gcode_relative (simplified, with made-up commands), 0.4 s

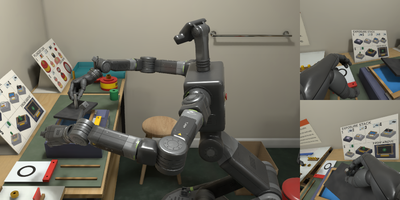R 632 115 209, -14 78 -61, 99 17 -1, 9, tips 14 39 125, 22 62 127, 3 63 126, -10 40 66, -21 39 60. L 562 421 188, 30 -63 -72, -95 -23 -20, 70, tips 15 -4 124, 24 -89 125, 6 -89 125, -10 -41 66, -21 -39 60. Base. Camera 1 1318 831, 19 -88 -44, -98 -22 0

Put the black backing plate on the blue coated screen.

T1 G91 G1 X-0.1 Y35.4 Z-3.6 A0.1 B0.1 C13.4 S0.0
T2 G91 G1 X0.0 Y0.4 Z-0.2 A0.0 B0.0 C0.0 S69.3
